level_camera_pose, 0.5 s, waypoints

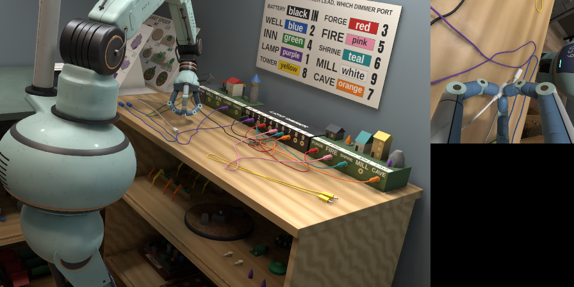R -48 496 1607, 3 81 -58, -86 -28 -43, 10, tips 0 -14 132, 9 6 132, -11 8 132. Base. Camera 539, 4 34 94, 99 -11 0
R488624652503581442414472457010t500500500i500500500m500500500 B500500500

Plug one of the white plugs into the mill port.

R502610643536572441424486437000t500504498i500499500m504494496
